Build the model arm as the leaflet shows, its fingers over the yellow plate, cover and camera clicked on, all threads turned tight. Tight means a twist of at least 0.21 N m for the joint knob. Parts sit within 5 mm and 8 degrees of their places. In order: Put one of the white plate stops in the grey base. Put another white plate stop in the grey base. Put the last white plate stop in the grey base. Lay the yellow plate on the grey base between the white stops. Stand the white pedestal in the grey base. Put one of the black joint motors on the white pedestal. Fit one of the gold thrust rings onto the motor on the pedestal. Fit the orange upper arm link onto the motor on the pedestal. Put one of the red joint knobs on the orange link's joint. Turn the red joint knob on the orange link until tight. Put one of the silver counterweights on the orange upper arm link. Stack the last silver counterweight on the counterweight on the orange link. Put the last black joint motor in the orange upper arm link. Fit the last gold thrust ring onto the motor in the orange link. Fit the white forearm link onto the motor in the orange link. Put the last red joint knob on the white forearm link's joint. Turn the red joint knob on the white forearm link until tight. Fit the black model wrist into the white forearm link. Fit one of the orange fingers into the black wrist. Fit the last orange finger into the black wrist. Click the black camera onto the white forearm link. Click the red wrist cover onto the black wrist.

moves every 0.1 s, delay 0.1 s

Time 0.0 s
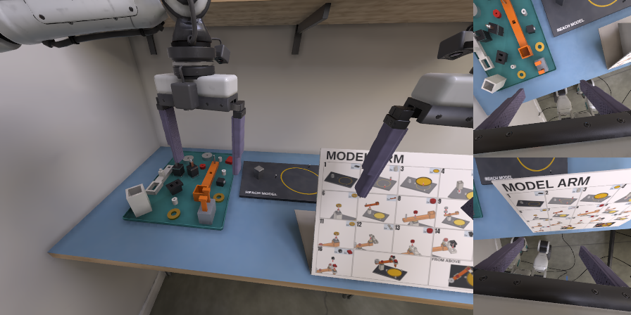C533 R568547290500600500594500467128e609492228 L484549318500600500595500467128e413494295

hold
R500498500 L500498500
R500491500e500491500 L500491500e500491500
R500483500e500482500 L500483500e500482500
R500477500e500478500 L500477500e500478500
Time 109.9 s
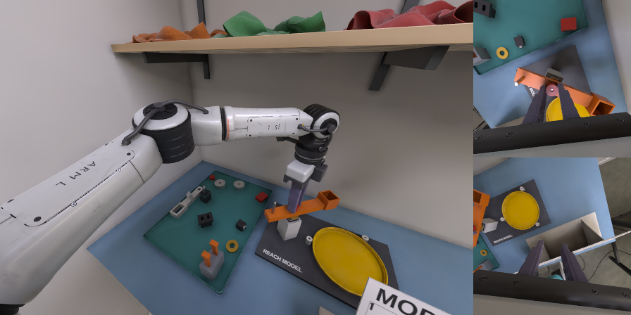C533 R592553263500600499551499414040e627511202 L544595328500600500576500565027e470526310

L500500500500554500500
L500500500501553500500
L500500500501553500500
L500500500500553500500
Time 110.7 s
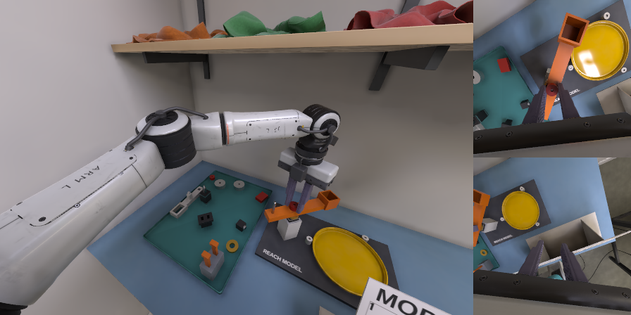C533 R592553263500600499551499414040e627511202 L543595328500600500559500419028e470530311

hold
hold
hold
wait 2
L500500500500478500500
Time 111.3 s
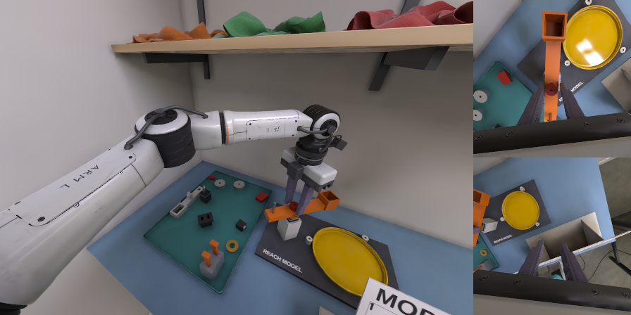C533 R592554263500600499551499414040e627511202 L543595328500600500544500410037e470529311

L500500500500456500500
L500500501500449500500
L500500501500449500500
L500500500500449499500
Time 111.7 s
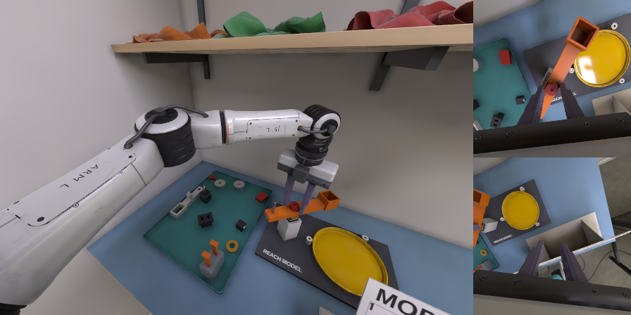C533 R592554263500600499551499414040e627511202 L543595328500600500588500453037e470528311

L500500499500448499500
L500500500499448500500
L501500500499449500500
L500500500500449500500
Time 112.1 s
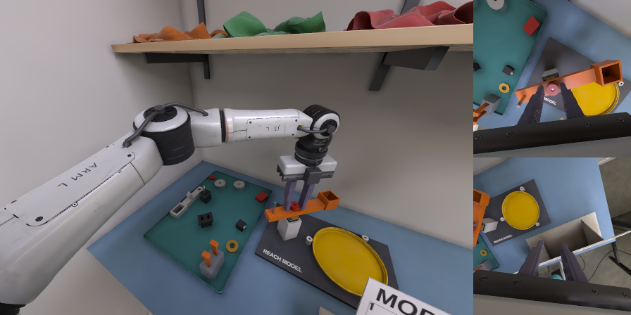C533 R592554263500600499551499414040e627511202 L544595328500600500595500531037e471527311

L500500500500449500500
L500500500500449500500
L500500500500449500500
L500500500500448500500e499492498
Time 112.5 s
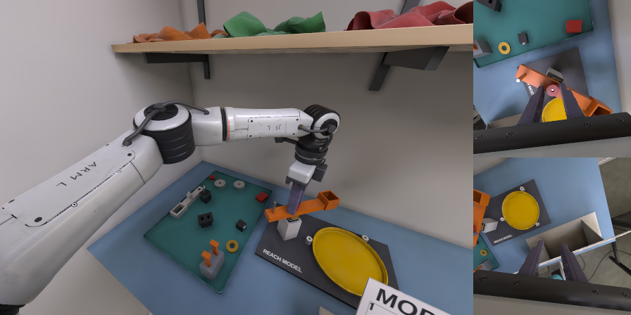C533 R592554263500600499551499414040e627511202 L544595328500600500554500584037e471526310

L500500500500448500500
L500499500500449500500
L500500500500449500500
L500500500501449500500
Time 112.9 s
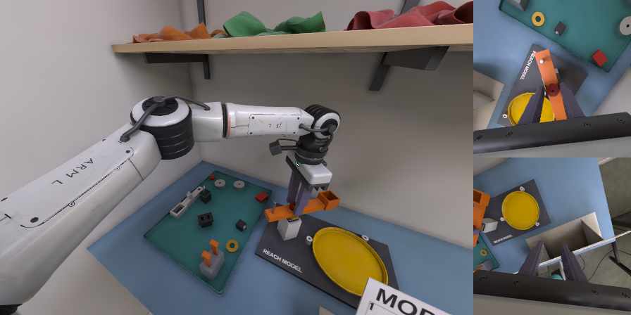C533 R592554263500600499551499414040e627511202 L544595328500600500468500595037e471523310

L500500500501449500500
L500500500500449499500
L500500500500448499500
L500500500500448500500
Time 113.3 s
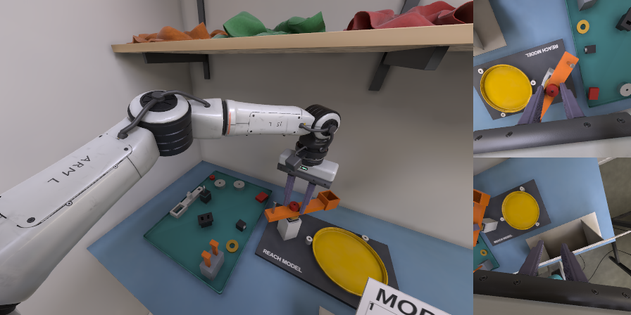C533 R592554263500600499551499414040e627511202 L544595328500600500415500553037e471522309

L500500500500449500500
L500500500500449500500
L500500500499449500482
L500500500499449500500e503491496
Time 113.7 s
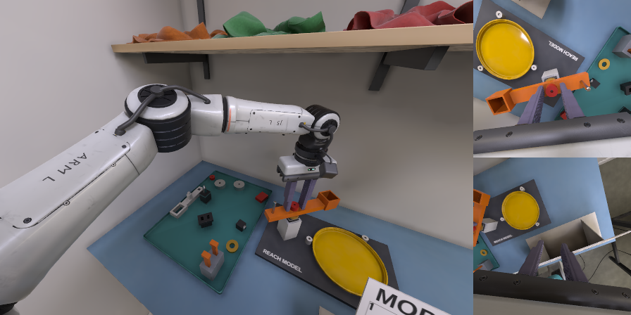C533 R592553263500600499551499414040e627511202 L544595328500600500406500466037e471519308

L500499500500452500500
L500499500500470500500
hold
L500500500500499500500
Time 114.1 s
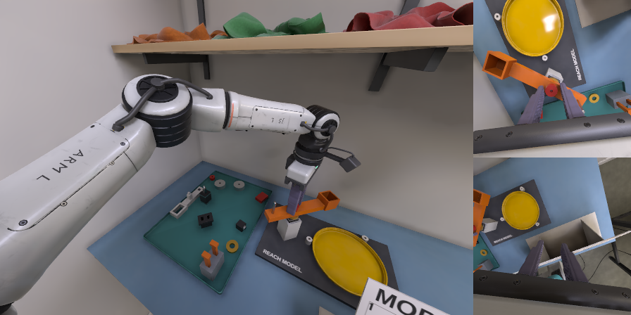C533 R592554263500600500551499414040e627511202 L544596328500600500437500422037e472516307

hold
L500500500
hold
hold
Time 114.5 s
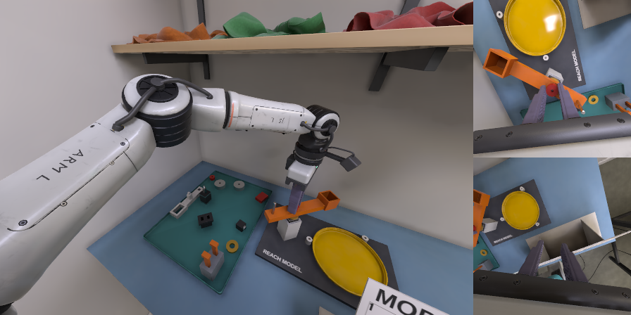C533 R592554263500600499551499414040e627511202 L544596328500600500438500421027e472516307

L500500500500522500500
L500500500500544500500
L500500500500551500500
L500500500500551500500
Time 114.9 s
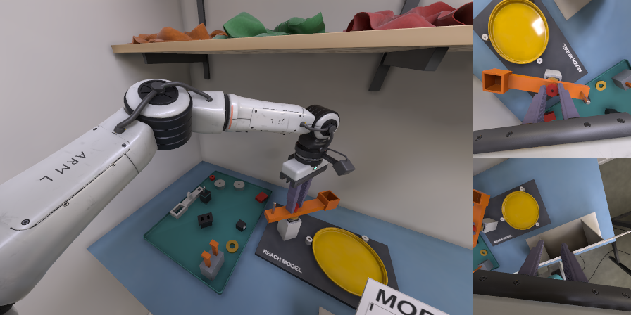C533 R592554263500600499551499414040e627511202 L544596328500600500407500463027e472519308

L500500500501551500500
L500500500501551500500
L500500500500551500500
L500500500500551500500
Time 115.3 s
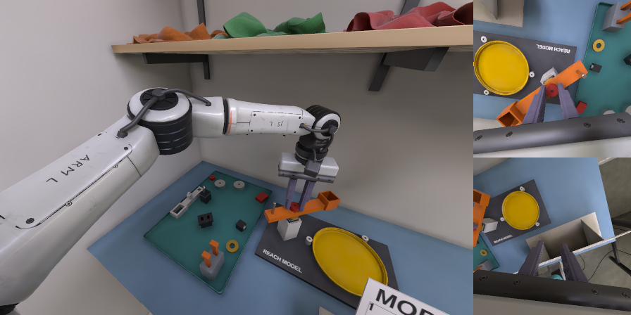C533 R592554263500600499551499414040e627511202 L544596328500600500405500531027e471521309

L500500500500551499500
L500500500500551500500
L500500500500551500500
L500500499500551500500
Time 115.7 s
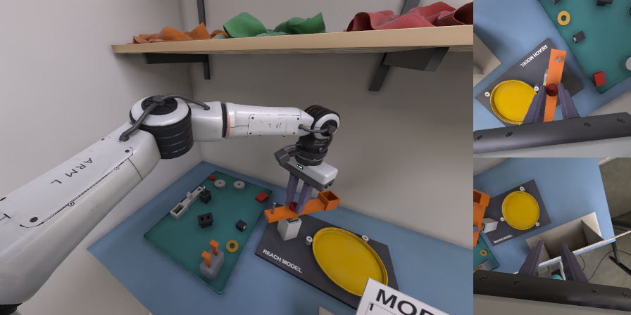C533 R592554263500600499551499414040e627511202 L544596328500600500455500589027e471523310

L500500499500551500500
L500500500500551500500
L500500500500551500500
L500500499500550500500
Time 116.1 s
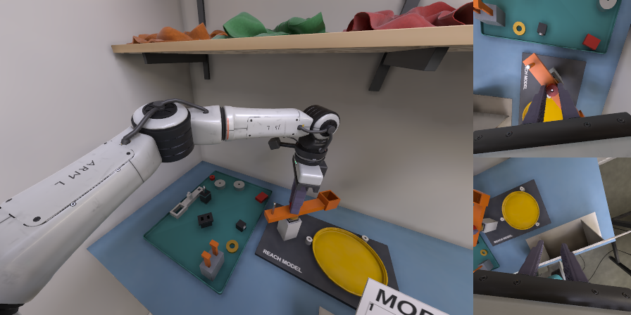C533 R592554263500600499551499414040e627511202 L543596328500600500531500595027e470526310

L500500499500544500500
L500500499500538500500
L500500499500535500500
L500500499500534500500
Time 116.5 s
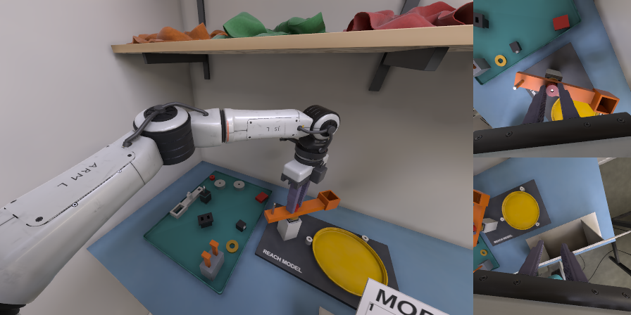C533 R592554263500600499551499414040e627511202 L543596328500600501586500551027e470528311

L500500499499533500500
L500500499499531500500
L500500499500520500500
hold
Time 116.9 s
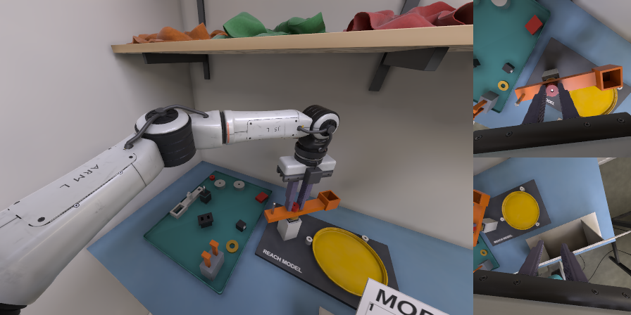C533 R592554263500600499551499414040e627511202 L544596328500600500599500511027e470529311

hold
L500500499500514500500
L500500499500525500500e500499500
L500500499500518500500
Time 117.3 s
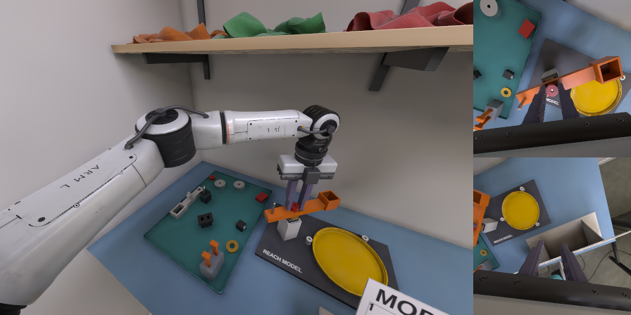C533 R592554263500600499551499414040e627511202 L544596328500600500600500492027e470529311

L500500499500507500500
hold
hold
L500500499500512500510
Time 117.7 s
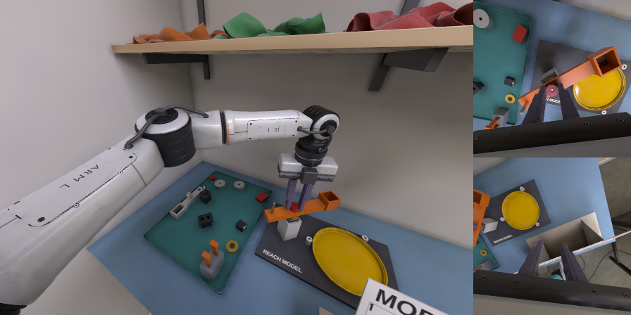C533 R592554263500600499551499414040e627511202 L544596328500600500599500486027e470529311

L500500499500522500509
L500500499500516500500
hold
L500500500
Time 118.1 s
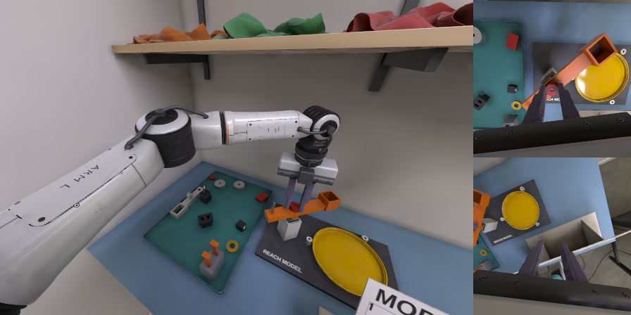C533 R592554263500600499551499414040e627511202 L544596328500600500594500466036e470529311

hold
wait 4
L500500501
hold
hold
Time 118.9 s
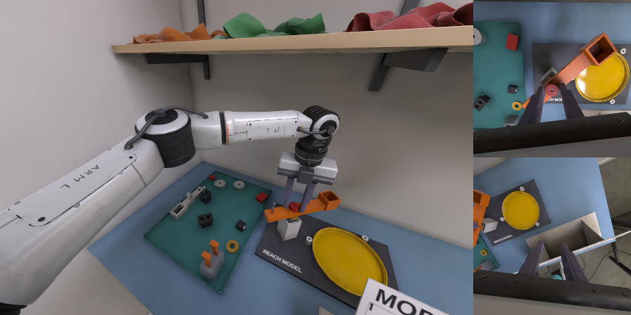C533 R592554263500600499551499414040e627511202 L544596328500600500594500466036e470529311

L500500500
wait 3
L500498500
L500487500
L499477501500499500500
L493475506499490500500
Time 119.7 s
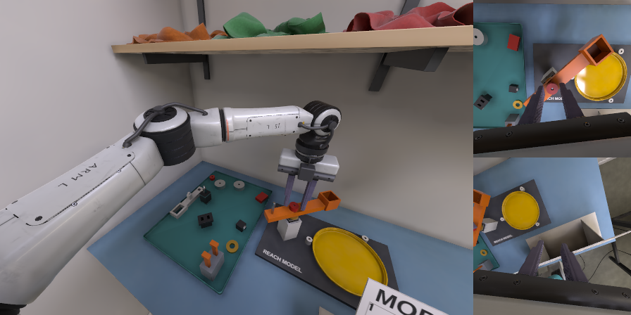C533 R592554263500600499551499414040e627511202 L544592328500600500594500466036e470528311

L485479513497479501530
L476493522497471500500
L470506528497466500500
L467514530496464500500
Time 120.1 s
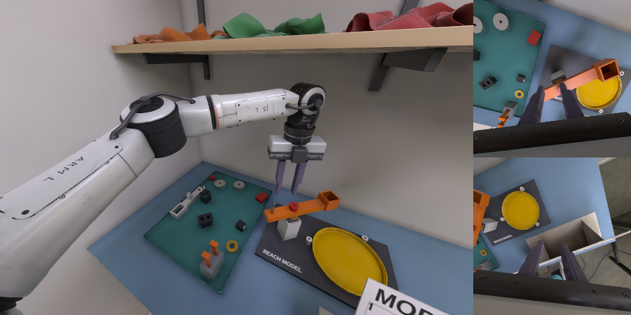C533 R592554263500600500551499414040e627511202 L534587337501600496600500508039e463525313

L468517530496463499500
L468518530497463499500
L468518531497464498500
L468518531498464498500
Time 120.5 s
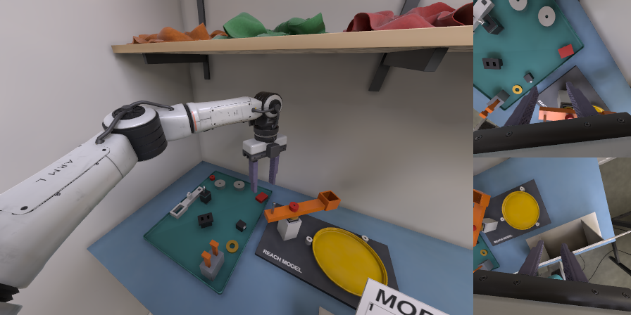C533 R592554263500600500551500414040e627511202 L521593349505600493584500555066e455529316

L469518531498463498500e474506502
L469518531498463497500
L469517532499464497500
L469517532499464497500
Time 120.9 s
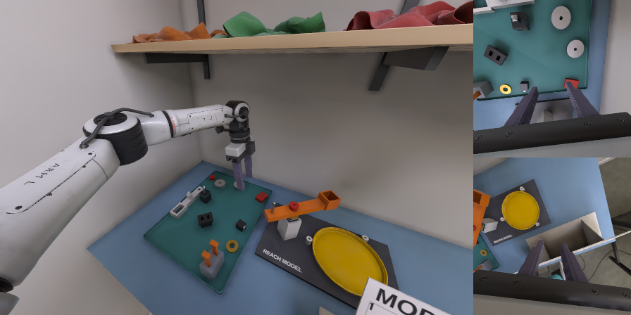C533 R592554263500600500551500414040e627511202 L507601363513599494540500591066e443532317

L469517533500464497500
L469518533500464497500
L468518533501463496500
L468521532502463496500
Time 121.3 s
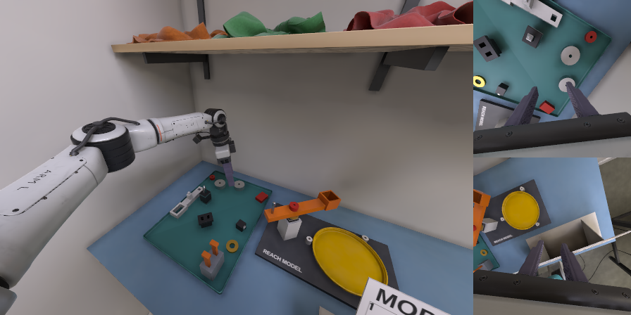C533 R592554263500600500551500414040e627511202 L491610380520598504478500597066e433538317

L471522530502465497500
L479522522501473498500
L487519514501483499500
L494511506501492500500
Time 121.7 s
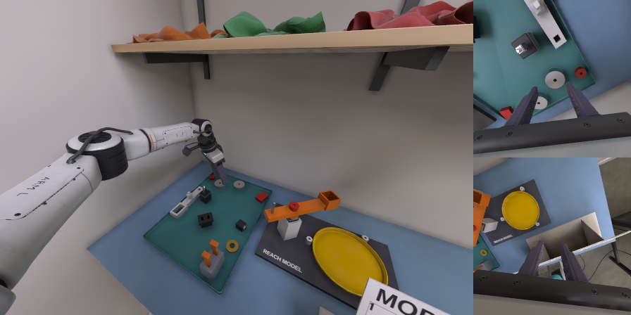C533 R592554263500600500551499414040e627511202 L481620390519597514440501580066e430543317

L499503501501498500500
hold
L500500500
L500501500
L500508500
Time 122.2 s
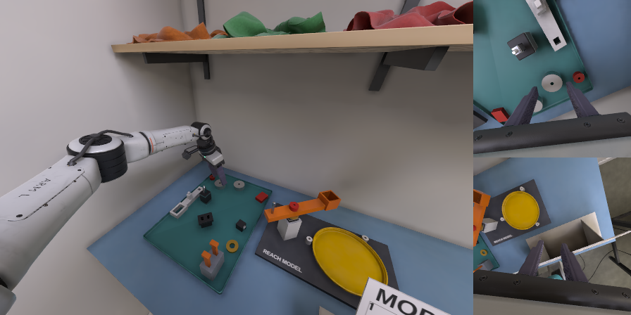C533 R592554263500600499551499414040e627511202 L481620390519597515438500579066e430543317

L500516501
L500518501
L501515500
L500509500
